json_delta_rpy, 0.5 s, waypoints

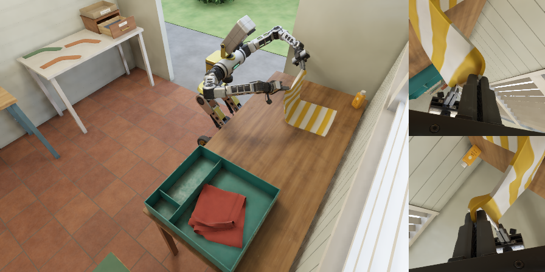R 561 -129 264, 56 78 -28, -60 15 -79, 3. L 559 134 265, 56 -78 -29, 60 15 78, 3. Base. Camera 924 -1368 1180, -44 51 -74, 79 61 -5

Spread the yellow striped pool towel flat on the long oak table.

{"right": {"position": {"x": 18.1, "y": -1.0, "z": -1.0}, "rotation": {"roll": -0.3, "pitch": -0.1, "yaw": -0.2}, "grip": 0.00}, "left": {"position": {"x": 18.7, "y": 0.9, "z": 0.2}, "rotation": {"roll": 0.4, "pitch": -0.2, "yaw": 0.0}, "grip": 0.00}, "base": {"forward": -18.1, "left": 0.0, "turn_left": 0.0}}
